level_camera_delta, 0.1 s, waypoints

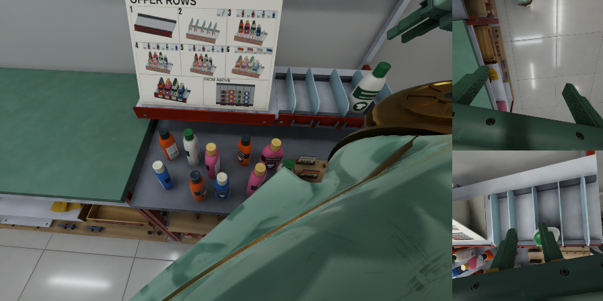R 401 238 477, -22 85 47, 98 21 6, 32. L -474 105 -103, -1 100 0, -40 0 -92, 110. Base. Head -41 56. Camera 1455, 0 83 55, 100 0 0

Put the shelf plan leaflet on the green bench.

R498469520505461526500 L500500501 B500500500 E501499
